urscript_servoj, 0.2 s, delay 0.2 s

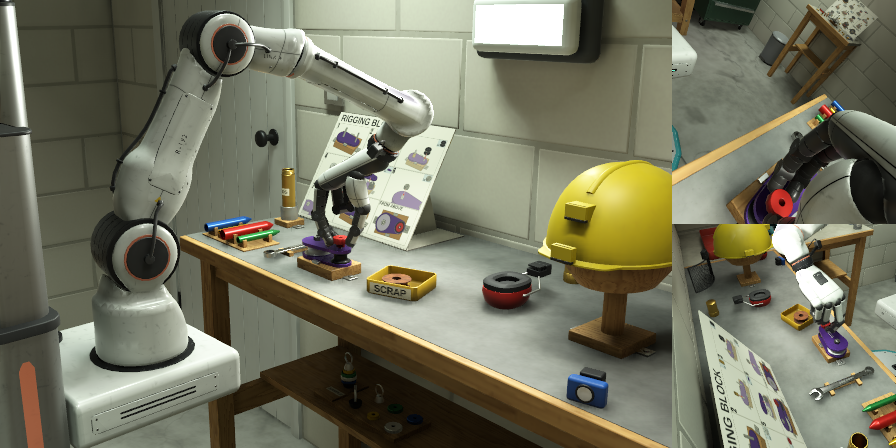R joints 10 20 95 0 103 -160, 534 26 82, -1 0 -100, -32 95 0, 21, tips 21 46 176, 34 88 178, 9 89 177, -14 57 87, -30 57 78. Torso joints 457. Base. Camera -511 -1127 533, 64 72 -26, 74 -67 -1
servoj([0.1732, 0.3524, 1.6663, -0.0018, 1.7987, -2.7857])
rq_move(215)
set_thumb([0.021, 0.046, 0.176])
set_index([0.034, 0.088, 0.178])
set_middle([0.009, 0.089, 0.177])
set_ring([-0.014, 0.057, 0.087])
set_little([-0.030, 0.057, 0.078])
set_torso([0.457])
set_base([0.000, 0.000, 0.0000])

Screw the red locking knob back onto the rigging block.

servoj([0.1859, 0.3158, 1.7142, 0.0642, 1.7164, -2.6866])
rq_move(243)
set_thumb([0.022, 0.061, 0.172])
set_index([0.032, 0.080, 0.176])
set_middle([0.009, 0.084, 0.175])
set_ring([-0.014, 0.058, 0.082])
set_little([-0.030, 0.058, 0.074])
set_base([0.000, 0.000, -0.0004])
